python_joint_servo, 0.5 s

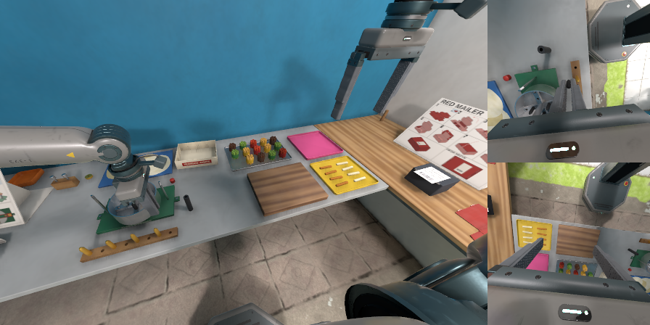R joints -6 129 23 108 -49 90 -152, 441 -428 419, 0 0 -100, 0 100 0, 128. L joints 108 40 -111 122 -83 74 -10, 500 174 132, -1 0 -100, -100 -1 1, 11. Torso joints 704. Base. Camera 134 -25 599, 72 -21 -67, -28 -96 0
right.servo_j([-0.105, 2.254, 0.398, 1.884, -0.850, 1.569, -2.650])
right.gripper.move(0.128)
left.servo_j([1.883, 0.692, -1.945, 2.136, -1.452, 1.298, -0.182])
left.gripper.move(0.011)
torso.move(0.704)
base.move(0.000, 0.000, 0.000)

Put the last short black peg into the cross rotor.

right.servo_j([-0.104, 2.254, 0.398, 1.884, -0.850, 1.569, -2.650])
left.servo_j([1.919, 0.724, -1.927, 1.804, -1.343, 1.397, -0.550])
left.gripper.move(0.000)
